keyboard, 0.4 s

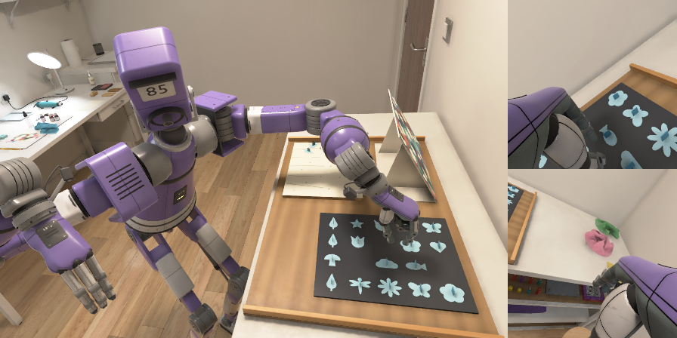R -358 470 399, 0 100 0, 75 0 -67, 96, tips 15 -12 123, 21 106 124, 4 106 125, -13 107 122. L 269 628 576, 1 99 -11, -92 5 38, 7, tips 15 -31 125, 15 -63 125, 6 -43 74, -10 -40 65. Camera 1587, -7 55 83, 99 13 0

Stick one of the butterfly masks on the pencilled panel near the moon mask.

L> d20 f6 s79 k3 q16 j1
